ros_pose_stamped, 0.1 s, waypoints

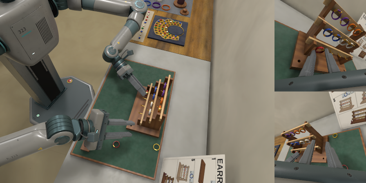R 733 -187 180, 61 57 -55, 16 -77 -62, 35. L 693 54 77, 88 -22 -42, 15 -71 68, 30. Base. Camera 826 -407 828, -19 50 -84, 89 45 7
right_pose: {position: {x: 0.7331, y: -0.1869, z: 0.1797}, orientation: {x: -0.880, y: 0.034, z: -0.331, w: 0.339}}
right_gripper: {position: 0.0347}
left_pose: {position: {x: 0.6930, y: 0.0544, z: 0.0768}, orientation: {x: 0.803, y: 0.254, z: 0.461, w: 0.280}}
left_gripper: {position: 0.0300}
base: {forward: 0.0000, left: 0.0000, turn_left: 0.000}

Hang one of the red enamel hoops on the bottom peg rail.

right_pose: {position: {x: 0.7305, y: -0.1896, z: 0.1700}, orientation: {x: -0.886, y: 0.046, z: -0.326, w: 0.326}}
right_gripper: {position: 0.0417}
left_pose: {position: {x: 0.6922, y: 0.0546, z: 0.0777}, orientation: {x: 0.804, y: 0.255, z: 0.459, w: 0.280}}
left_gripper: {position: 0.0350}
base: {forward: 0.0002, left: -0.0006, turn_left: 0.000}
